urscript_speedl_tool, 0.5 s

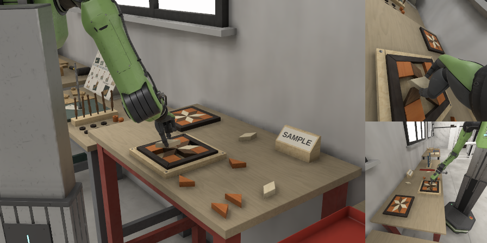R -78 608 1461, 19 98 0, 19 -3 98, 19, tips 15 23 124, 15 68 125, 7 44 63, -10 43 56. Base. Camera 683, -1 34 94, 100 4 0

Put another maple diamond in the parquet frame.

speedl(in_tool([0.031, 0.014, 0.020, 0.06, 0.01, -0.01]), a=5)
rq_move(245)
set_thumb([0.000, 0.000, 0.000])
set_index([0.000, 0.000, 0.000])
set_middle([0.000, 0.000, 0.000])
set_ring([0.000, 0.000, 0.000])
set_base([0.000, 0.000, 0.000])
